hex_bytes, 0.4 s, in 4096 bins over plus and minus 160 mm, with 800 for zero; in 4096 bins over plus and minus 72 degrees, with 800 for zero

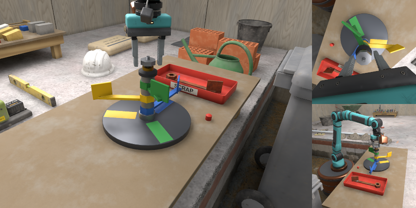R -15 216 606, 1 100 0, -98 1 -22, 56. Base. Camera 618, 2 50 86, 100 -3 0

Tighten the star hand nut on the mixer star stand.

7FD7FD7F87FF7FE2E27D2800800800
